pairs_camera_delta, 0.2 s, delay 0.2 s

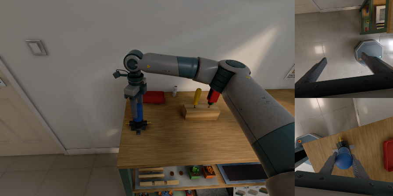R -49 69 605, 0 81 58, 37 -54 76, 51. L -504 101 256, 0 81 58, 99 -6 8, 128. Base. Head -6 36. Camera 519, 0 -81 -58

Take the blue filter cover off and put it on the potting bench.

R: position x=+0 y=-33 z=-25 rotation rx=-0.1 ry=+0.7 rz=+0.4 grip=-10 | L: position x=+0 y=+0 z=+0 rotation rx=+0.1 ry=+0.0 rz=+0.1 | base forward=+0 left=+0 turn_left=+0.0 | head pan=+0.2 tilt=+0.0
